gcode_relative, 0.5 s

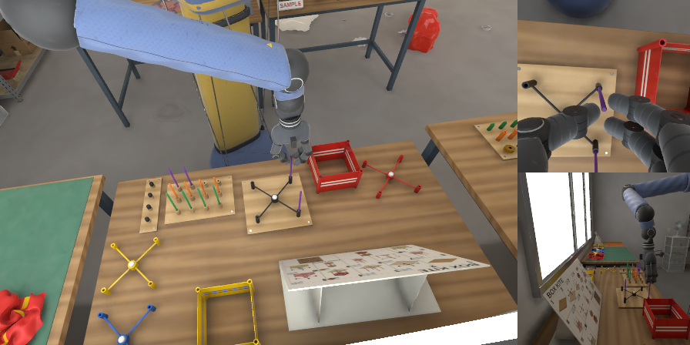R 652 -140 163, -3 10 -99, 41 91 8, 6, tips 0 -16 176, 15 14 177, -15 11 176. Base. Camera 1109 -499 869, -53 27 -80, 53 85 -7

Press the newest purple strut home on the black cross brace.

G91 G1 X8.2 Y8.0 Z31.7 A0.0 B0.0 C0.0 S13.2
M100 (middle) 0.0 2.3 0.6
